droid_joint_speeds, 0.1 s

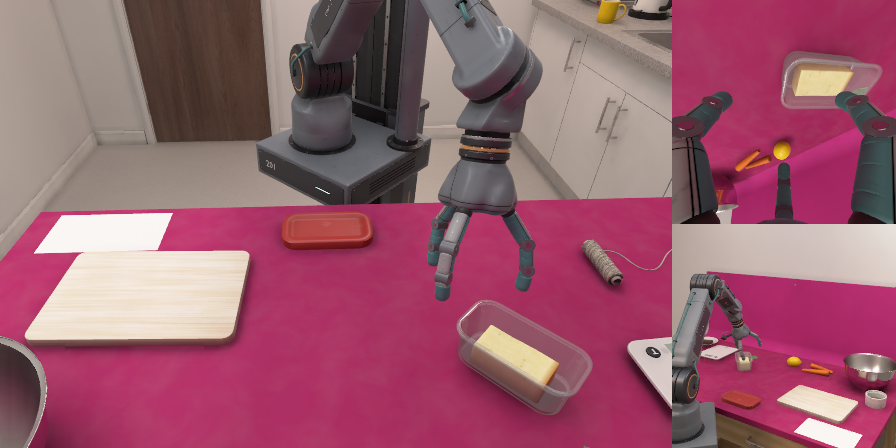R joints -66 37 84 -31 49 0, 365 554 129, 31 19 -93, 38 87 31, 125, tips 0 -71 147, 61 35 147, -61 35 147. Torso joints 542. Camera 820 740 541, -60 -55 -58, -67 74 0

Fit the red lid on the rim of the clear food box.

[0.47, -0.40, 0.78, 1.63, -0.39, -1.65, 0.11, 0.000, 0.000, 0.000, 0.000, 0.000, 0.000, 0.000, 0.000, 0.000, 0.000]
